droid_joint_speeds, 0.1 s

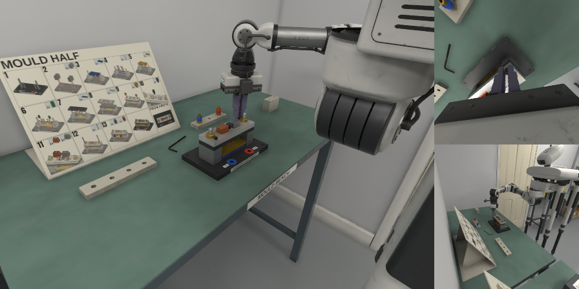R joints 87 97 -86 124 -82 89 65, 604 -163 101, 1 0 -100, -46 -89 0, 8. Torso joints 673. Base. Camera 138 403 418, 60 -62 -51, -70 -71 4

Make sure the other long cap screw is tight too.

[0.01, 0.00, 0.01, 0.01, 0.00, 0.00, 0.02, 1.00, 0.000, 0.000, 0.000, 0.00]
